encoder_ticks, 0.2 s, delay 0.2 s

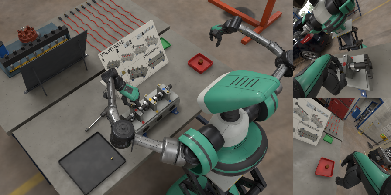R joints 115 87 -81 114 -103 86 -140, 472 -399 250, 0 0 -100, 97 -25 0, 23, tips 15 21 125, 15 73 125, 6 44 74, -10 40 66, -21 39 59. L joints 113 41 -103 74 136 -104 -110, 482 194 156, 0 -1 -100, 83 55 -1, 0, tips 19 -35 106, 20 -56 107, 7 -45 63, -10 -43 56, -22 -41 51. Torso joints 226. Base. Camera -263 698 1404, 47 -38 -80, -65 -76 -2
3358,3036,1130,3346,878,3021,457,23,15,21,125,15,73,125,6,44,74,-10,40,66,-21,39,59,3332,2514,876,2895,3597,864,795,0,19,-35,106,20,-56,107,7,-45,63,-10,-43,56,-22,-41,51,226,0,0,2048

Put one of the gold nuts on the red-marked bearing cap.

3358,3035,1129,3346,878,3021,457,23,15,21,125,15,73,125,6,44,74,-10,40,65,-21,39,60,3331,2513,877,2893,3596,866,804,3,19,-32,106,19,-58,107,7,-45,63,-10,-43,55,-21,-41,51,226,0,0,2048
